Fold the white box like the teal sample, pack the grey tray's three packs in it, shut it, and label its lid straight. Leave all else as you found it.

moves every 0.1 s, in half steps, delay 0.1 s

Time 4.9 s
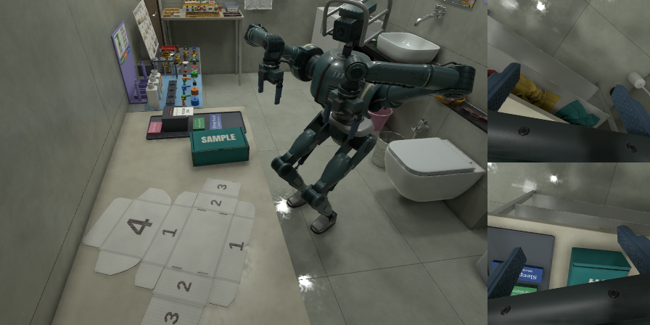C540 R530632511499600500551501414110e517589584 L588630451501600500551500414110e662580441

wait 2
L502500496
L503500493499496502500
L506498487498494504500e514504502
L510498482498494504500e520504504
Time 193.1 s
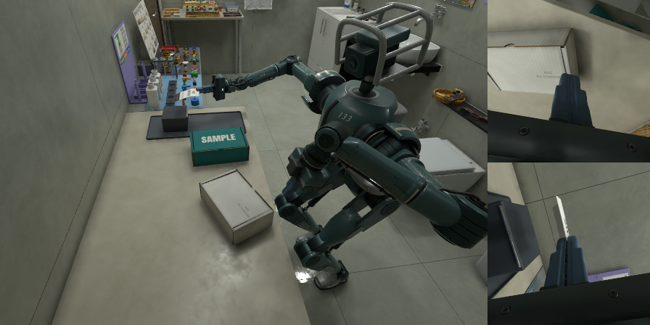C540 R452638535409500458500400500000e567626592 L534638378464593505519513403007e610604331

R531502420500492500500 L477498497500494496500
R535504404500490500500 L470498494498490495500
R536504396500490500500 L464498493496488494500
R535504395500490500500 L457498492497486492500
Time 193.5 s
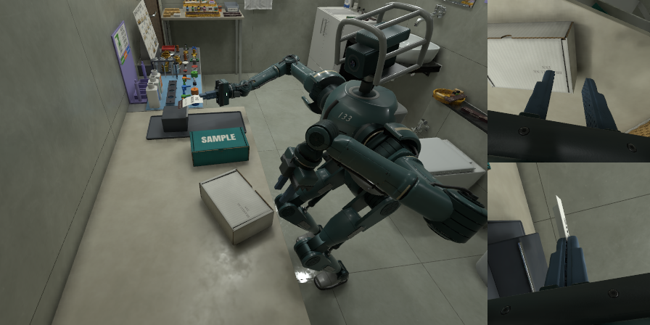C540 R459639514412500452500400501000e562625590 L527637377469595501527510404036e604600333

R533504394500488500500 L454496491499486493500e456470520
R527504394500488500500e435480469 L452496490499486493500e456470522
R523504392502490501500 L452496490497484492500
R524502390502490501500 L452498490498484490500
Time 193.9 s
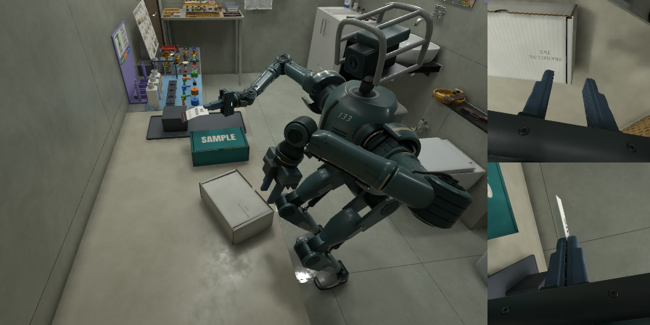C540 R465639491416500445500400500000e549621584 L517636375475597497538506408036e594594338

R525506391500490500500 L451498492498484490500
R528504395500490500500 L450498496497486492500
R533502394500488500500 L450500500496486494500
R536502396500488500500 L453504508498488495500
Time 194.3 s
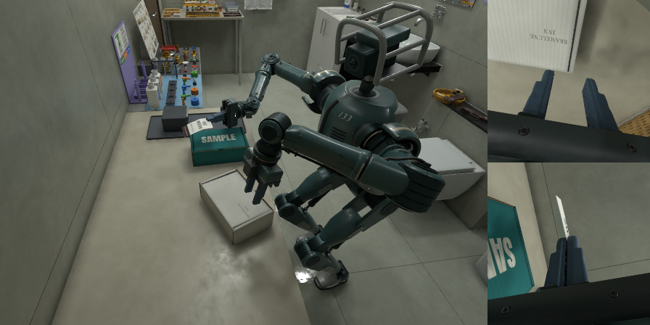C540 R472640468421500439500400500000e533619571 L506636373482598492548502412036e582591344

R540504398500490500500e438486423 L456506516498492495500
R544504399500490500500 L458510526499494497500
R546502400500490500500 L462512532e460492533
R548504401500490500500 L465514535500498500500
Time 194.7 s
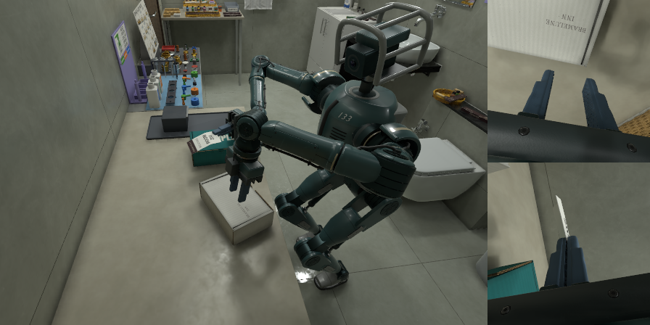C540 R480641448425500434500400500000e520617554 L498638377485598491552500415036e573590351

R548502401500490500500 L469514537
R549506402501490498500e467488401 L471514536
R551502402500490500500e475476393 L476510531
R550502406500490500500 L482510527
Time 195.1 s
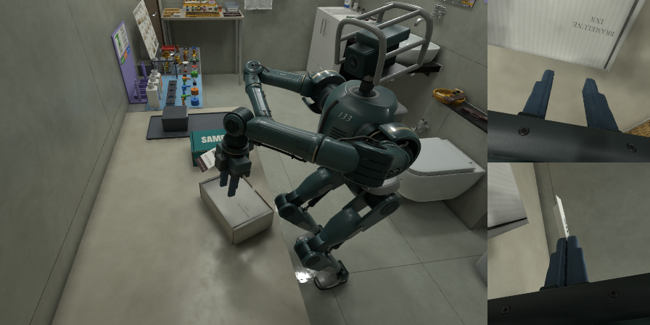C540 R492641424431500428500400501000e513615532 L491641386486599490553499415036e566590357

R546504415500490500500 L484508521
R536504437500492500500e496488433 L489506515
R523502458e502474446 L492504509
R511498479500498500500e503480473
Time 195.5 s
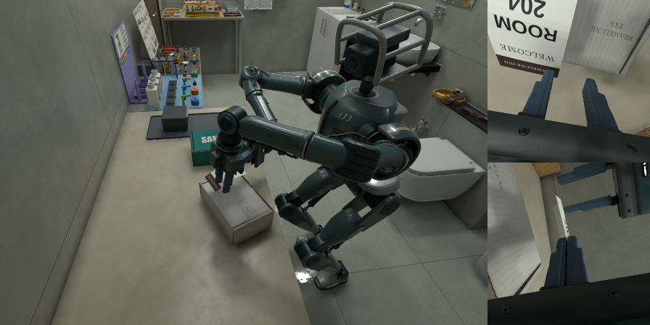C540 R499642410435499424500400501000e512612517 L489642389486598491553500415036e563590360

Re501492492
hold
R500500500
R500504500 L499502502
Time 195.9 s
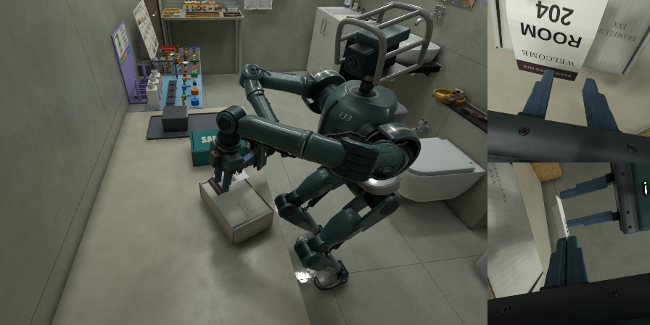C540 R500642409435500424500400501000e512611515 L488642389485598491553500415036e563590360

R499518497 L496508509
R499532497 L493518521
R501546498 L488532532
R502550501 L486540537
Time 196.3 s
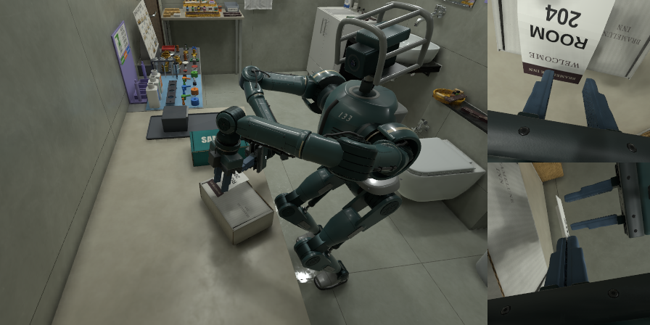C540 R500647409435500424500400501000e511615514 L487645392485598491553500415036e560592362

R504546502 L488538528
R504536502 L494534513
R502520501 L498532504
L500532500
